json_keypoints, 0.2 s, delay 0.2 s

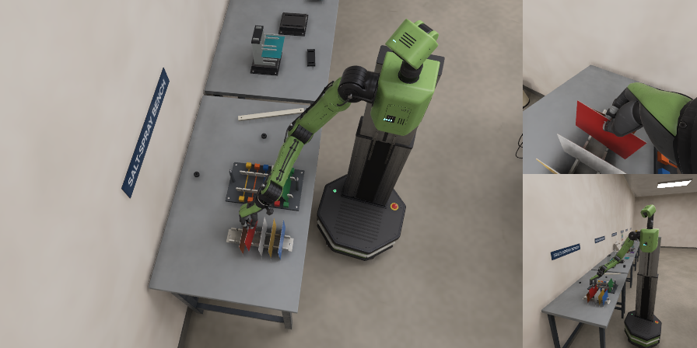R 529 -454 143, 36 13 -92, 25 -97 -3, 0, tips 15 41 124, 20 55 125, 5 52 125, -12 49 121. Base. Camera 1069 -81 1881, -40 -21 -89, -32 95 -8
{"arm": {"points": [485.5, -468.9, 253.8, 526.6, -444.2, 143.4, 531.6, -463.5, 142.7], "thumb": [15.5, 41.3, 124.3], "index": [20.4, 54.5, 125.2], "middle": [4.5, 52.1, 125.3], "ring": [-11.9, 49.5, 121.4]}, "base": [0.0, 0.0, 0.000]}

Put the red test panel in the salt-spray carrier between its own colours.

{"arm": {"points": [471.8, -467.5, 257.2, 513.6, -444.1, 146.7, 518.6, -463.5, 146.3], "thumb": [16.1, 53.4, 119.7], "index": [20.3, 49.2, 123.3], "middle": [3.9, 49.0, 124.2], "ring": [-12.4, 48.8, 120.9]}}
